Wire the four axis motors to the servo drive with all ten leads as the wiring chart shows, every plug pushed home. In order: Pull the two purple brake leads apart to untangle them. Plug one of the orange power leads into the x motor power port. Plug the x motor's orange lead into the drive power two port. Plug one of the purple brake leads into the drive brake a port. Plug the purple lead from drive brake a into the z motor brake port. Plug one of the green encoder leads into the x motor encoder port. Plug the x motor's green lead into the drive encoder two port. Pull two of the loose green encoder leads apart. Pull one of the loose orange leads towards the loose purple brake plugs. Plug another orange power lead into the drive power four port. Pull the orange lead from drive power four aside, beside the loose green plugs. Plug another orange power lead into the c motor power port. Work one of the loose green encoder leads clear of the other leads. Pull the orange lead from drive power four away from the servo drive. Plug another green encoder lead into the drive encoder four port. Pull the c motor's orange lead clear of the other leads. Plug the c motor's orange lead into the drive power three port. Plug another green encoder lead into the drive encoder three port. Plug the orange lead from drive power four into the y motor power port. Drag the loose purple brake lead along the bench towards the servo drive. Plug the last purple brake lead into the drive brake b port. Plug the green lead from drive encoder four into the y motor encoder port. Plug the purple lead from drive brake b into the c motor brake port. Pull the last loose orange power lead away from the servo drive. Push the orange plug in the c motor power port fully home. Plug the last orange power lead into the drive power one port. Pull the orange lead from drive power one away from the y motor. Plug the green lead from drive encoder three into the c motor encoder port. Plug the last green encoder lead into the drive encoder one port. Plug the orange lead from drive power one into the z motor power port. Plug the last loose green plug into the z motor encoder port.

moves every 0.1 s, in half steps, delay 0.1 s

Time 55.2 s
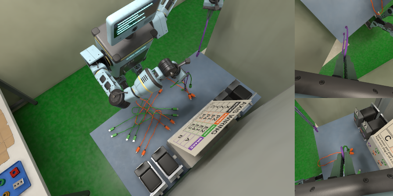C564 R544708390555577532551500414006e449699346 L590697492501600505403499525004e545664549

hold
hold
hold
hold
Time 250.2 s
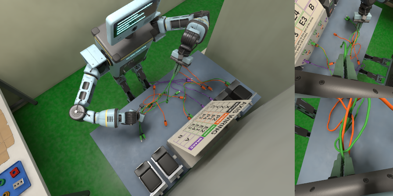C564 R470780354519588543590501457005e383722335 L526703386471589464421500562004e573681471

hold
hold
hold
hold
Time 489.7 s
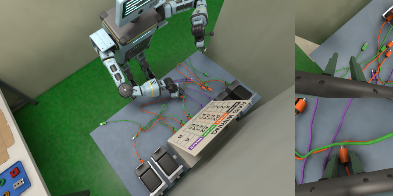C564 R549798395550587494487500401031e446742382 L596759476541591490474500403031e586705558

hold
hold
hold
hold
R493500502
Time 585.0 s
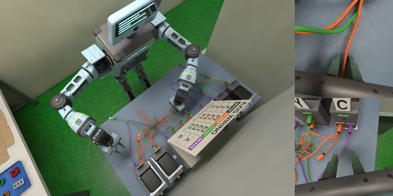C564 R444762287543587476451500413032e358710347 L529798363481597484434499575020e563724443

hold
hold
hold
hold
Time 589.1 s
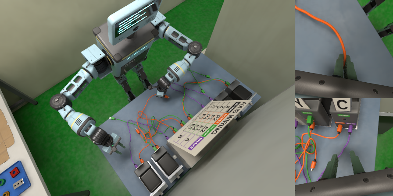C564 R444763287543587476451500413032e359710347 L500795397480598504517500598004e566721446

L500518500500500500540e497504495
L500510500500500500527
hold
hold
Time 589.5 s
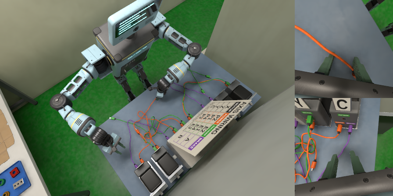C564 R444762287543587476451500413032e358710347 L500798397479598504517499599048e566723446

hold
L500492500
L500480500
L500462500
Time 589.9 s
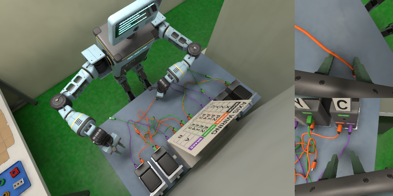C564 R444763287543587476451500413032e358710347 L500797397479598504517500599048e566722446

L500446500
L500438500
L500438500
L500452502e502468500
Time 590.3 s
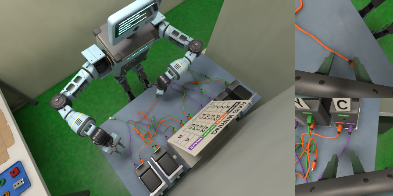C564 R444763287543587476451500413032e358710347 L500784397480598504517500599048e567716446

L500470500
L500486500
L500496500
hold
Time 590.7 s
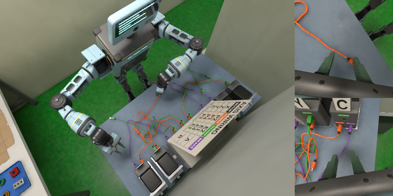C564 R444763287543587476451500413032e358710347 L500780397480598504517499599048e567713446

hold
R512506495500504500500
R528516486500510500500
R549530475500520500500
R567538469500528500500
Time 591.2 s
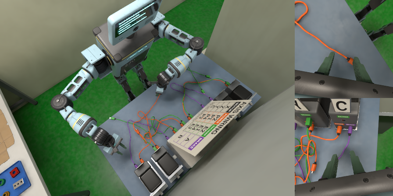C564 R448765285541587474446500416032e364711343 L500780397480598504517499599048e567713446

R577544465500532500500e581504462
R577546463500534500500e591504465
R570546466498526500500
R556546473498518500500
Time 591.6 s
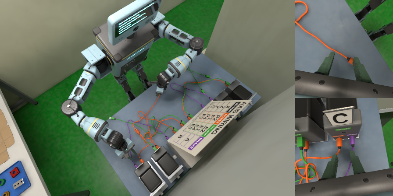C564 R462773278535587466430500429032e378712337 L500780397480598504517499599048e567712446

R533536481
R517522490500504500500
R505510495
hold
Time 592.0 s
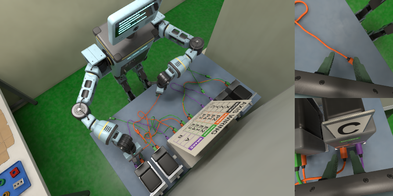C564 R471781274532587463424500435032e389715334 L500780397480598504517499599048e567712446

hold
R502508500500502500500
R502516499500504500500
R505524497500506500500
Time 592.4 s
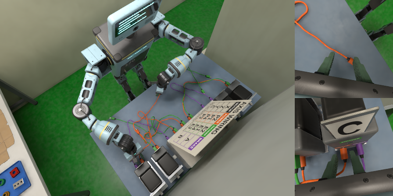C564 R471783273531587462423500436032e391716334 L500780397480598504517499599048e567712446

R505528495498506500500
R505530497498504500500
R502528499500502500500
R503520497
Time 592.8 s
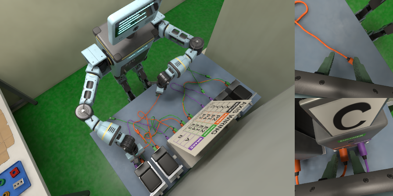C564 R472789273530587461421500439032e393719334 L500780397480598504517499599048e567712446

R503512497
R502506500
hold
R498500500
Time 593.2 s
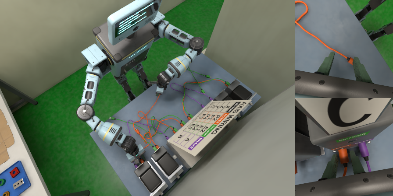C564 R473791272530587461421500439032e394720334 L500780397480598504517499599048e567712446

R498500500500500500469
hold
hold
hold
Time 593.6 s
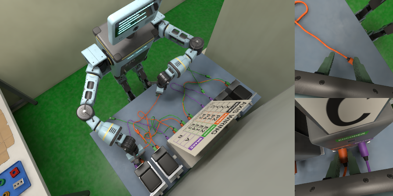C564 R472791272530587461421500438019e394720334 L500780397480598504517499599048e567712446

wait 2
R500500498
R503500497500498500500
R504500493500496500500
R506500491
R507500487499496498500
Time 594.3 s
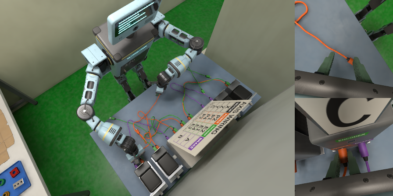C564 R472791272531587462422500437019e394720334 L500780397480598504517500599048e567712446

R510500486499496498500
hold
hold
hold
R506500491 L502502499501510502483
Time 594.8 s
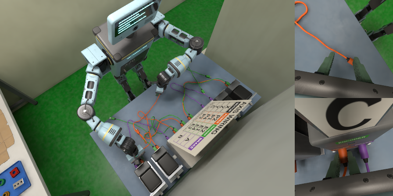C564 R473791272532587463423500436019e395721334 L500780397480598504517500599048e567712446

R503500495498498500512 L502504500501522502500
R501500496 L501506502503538505500
R500500500 L502506507502550509500
R497500503 L504504509504558509500
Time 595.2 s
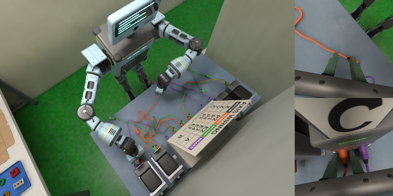C564 R473791271532587462424500435031e394720334 L500781398478597510538499593031e567715446

R497494505e494490499 L503504511506564508500
R494482509 L504506509506566508500e482506479
R486470517 L504506507506564508500e481504479
R477454535 L504502507509564506500
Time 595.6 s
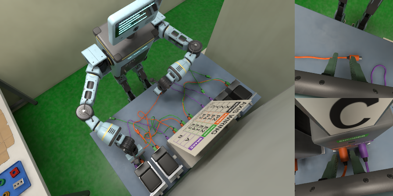C564 R472788273532587462424500435031e391717334 L501782400480595524576500565031e563717442

R468450556500500500500 L504504509509564504500
R461450575497500497500 L504502507509564504500
R456460594495500495500 L506502508510564502500e470496470
R454466602495500495500 L509504506510564500500e468492470
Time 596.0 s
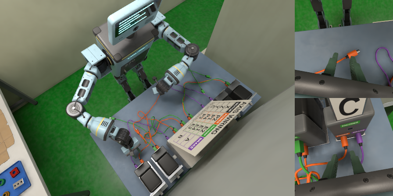C564 R465779284533586461424500435031e379714337 L502782401490592537596500527031e559718438

R456466604495500497500 L511504505510564500500e470494472
R456468603497500497500 L511504507511564499500e471496476
R460472595499500498500 L513508507509564498500e472496479
R470478573499500498500 L511514507507556498500
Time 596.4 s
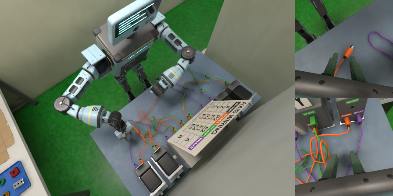C564 R454771309536583457424500435031e358712347 L505783403513589545596500473031e551717431

R480488547 L511520507507544496500
R490496522 L509520504505528497500
L505516503502514499500
L501510502500504500500
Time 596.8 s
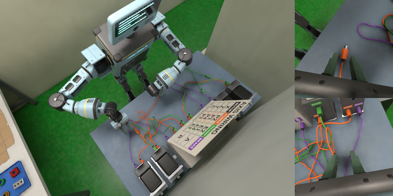C564 R450768318537582457424500435031e354712350 L507787404527586543585500447031e548718429

hold
hold
hold
L502506500
L505514503
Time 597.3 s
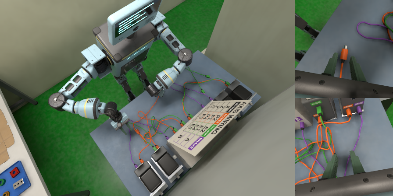C564 R450768317537582457424500435031e354712350 L507788404527586542584500446031e548718429

L509524506500498500500
L508532508
L506532508500498500500
L503528505
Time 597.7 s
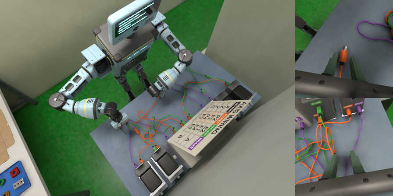C564 R450768317537582457424500435031e354712350 L508793406527586543585500447031e549721430

L503522503
L502514500
L500506500
hold
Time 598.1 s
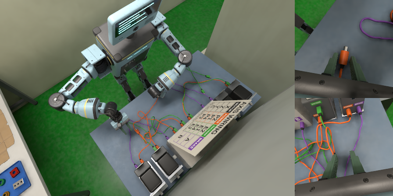C564 R450768317537582457424500435031e354712350 L509798406527586543585500447031e549724430

L500500500500500500469
hold
hold
hold
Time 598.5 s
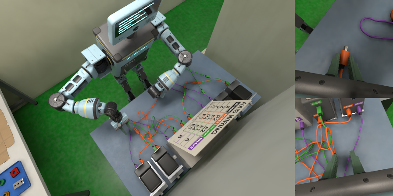C564 R450768317537582457424500435031e354712350 L509798406527586543585500447019e549724430

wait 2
L497494497
L496486493
L495468488500494500500e498478493
L497452487500486500500e503470497
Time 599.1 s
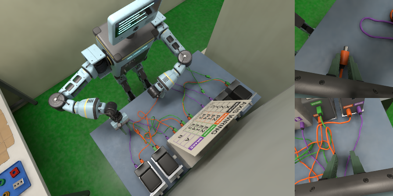C564 R450768317537582457424500435031e354712350 L508796405526586543585500448019e549722430

L506442485500472500500e513472505
L515442487500456500500e523474514
L520444486500444500500e528478519
L522446485500440500500e530480522
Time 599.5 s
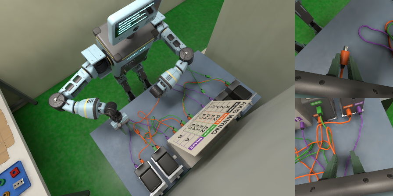C564 R450768317537582457424500435031e354712350 L510785403517586547594500466019e551717431

L522446485500438500500e531480524
L521448482500436500500e531480526
R500498500 L521456482500436500500e528484528
L519470482500438500500e528490529
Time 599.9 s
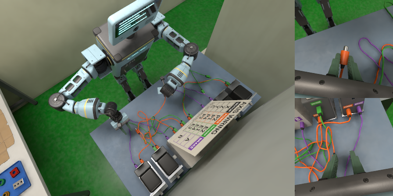C564 R450768317537582457424500435031e354712350 L514773399494587550599500513019e558713436

L516484483500438502500e530496530
L516494483500436500500e530502530
L517496482500436500500e529504534
L517498482500438500500e528502536
